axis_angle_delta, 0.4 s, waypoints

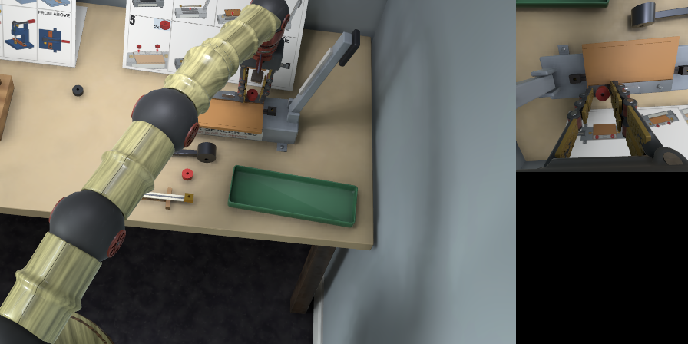R 616 -611 98, 0 1 -100, 39 92 1, 33. Camera -391 -116 1665, 44 -24 -86, -30 -95 11

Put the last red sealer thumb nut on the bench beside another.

position: 0.0 0.0 0.0; rotation: 0.00 0.01 -1.00 48.7
